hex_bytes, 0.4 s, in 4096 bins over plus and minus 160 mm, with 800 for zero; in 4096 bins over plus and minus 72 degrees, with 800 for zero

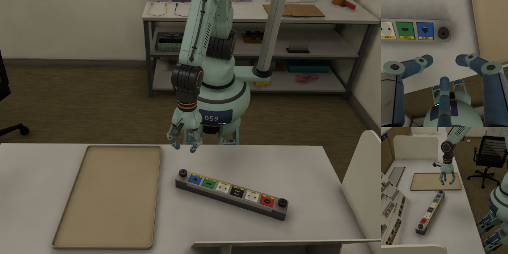R -1 703 804, 0 100 -1, -64 1 77, 42, tips 0 -29 146, 25 14 147, -25 15 147. Base. Camera 855, 1 62 79, 100 -2 0

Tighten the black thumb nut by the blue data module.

79E83E78780080080081F8007B38008408268007C0826800800800800
